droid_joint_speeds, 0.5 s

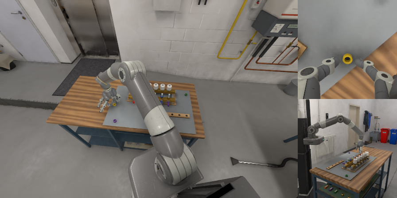R joints -4 60 20 73 -41 60 -87, 706 182 46, 1 -3 -100, -20 98 -3, 37, tips 0 -31 176, 30 125 157, 0 29 178, -30 125 157. Torso joints 838. Base. Head -22 51. Camera 10 128 862, 59 -24 -77, -38 -92 0

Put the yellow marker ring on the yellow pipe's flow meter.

[0.00, 0.04, 0.00, -0.02, -0.01, -0.02, 0.01, 0.87, 0.000, 0.015, 0.000, 0.000, -0.002, 0.003, 0.000, -0.015, 0.001, 0.000, 0.000, 0.000, -0.001, 0.000, 0.000, 0.000, 0.00, 0.00]
